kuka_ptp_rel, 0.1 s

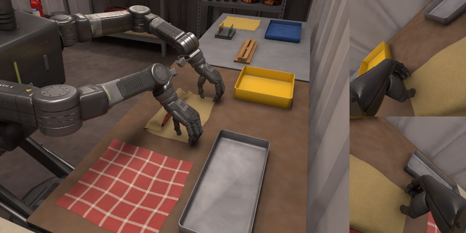R joints 98 1 -98 74 -125 76 -97, 592 83 19, 0 0 -100, 100 -5 0, 36, tips 15 21 125, 21 72 126, 4 72 125, -13 72 122, -28 75 110. L joints 94 60 -92 92 66 -54 37, 603 333 19, 0 0 -100, -100 6 0, 36, tips 15 -21 124, 21 -72 126, 4 -72 126, -12 -73 121, -28 -75 109. Torso joints 201. Base. Camera 801 -595 607, -28 76 -59, 94 35 0

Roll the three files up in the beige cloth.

R: PTP_REL {A1 -0.11, A2 -0.09, A3 -0.06, A4 -0.25, A5 -0.02, A6 -0.15, A7 -0.09}
R: GRIP(36.1)
L: PTP_REL {A1 -0.09, A2 -0.09, A3 -0.01, A4 -0.14, A5 -0.01, A6 0.08, A7 -0.02}
L: GRIP(35.7)
